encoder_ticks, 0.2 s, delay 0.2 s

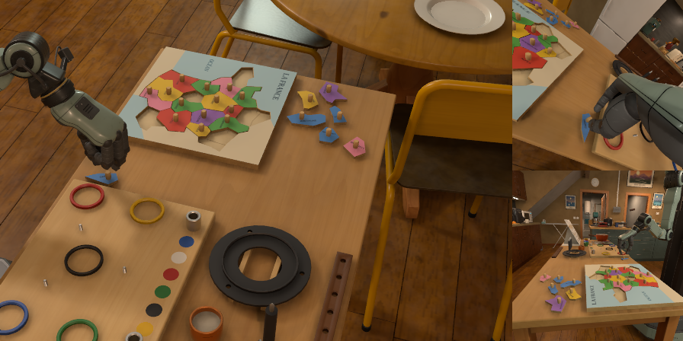R joints -28 -8 125 -19 -84 29, 469 151 57, 0 0 -100, 100 -8 0, 8, tips 19 37 148, 21 76 150, 8 52 90, -14 48 79. Torso joints 622. Base. Camera 1003 -779 1019, -17 71 -68, 96 28 4
1730,1952,3468,1834,1087,2380,8,19,37,148,21,76,150,8,52,90,-14,48,79,622,0,0,2048

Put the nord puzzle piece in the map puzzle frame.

1730,1947,3461,1832,1102,2382,9,19,36,148,20,75,150,7,53,89,-14,48,79,622,0,0,2048
